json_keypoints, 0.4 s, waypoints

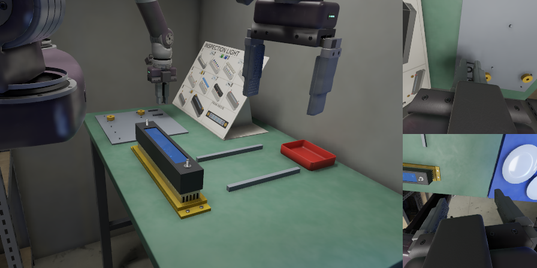R 382 -321 292, 0 0 -100, 30 -95 0, 94. L 470 393 69, 0 0 -100, -100 -3 0, 15. Base. Camera 85 -641 405, 44 81 -39, 89 -46 5
{"right": {"points": [381.9, -321.4, 411.5, 364.3, -266.6, 291.8, 399.0, -375.2, 291.2]}, "left": {"points": [469.5, 392.9, 189.3, 452.8, 392.7, 69.3, 487.4, 393.8, 69.4]}, "base": [0.0, 0.0, 0.000]}

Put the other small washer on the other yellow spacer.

{"right": {"points": [381.8, -321.7, 411.5, 364.2, -266.8, 291.8, 399.0, -375.3, 291.2]}, "left": {"points": [448.6, 351.1, 268.8, 438.4, 350.2, 148.8, 458.4, 350.6, 148.8]}, "base": [-0.2, -0.1, 0.000]}
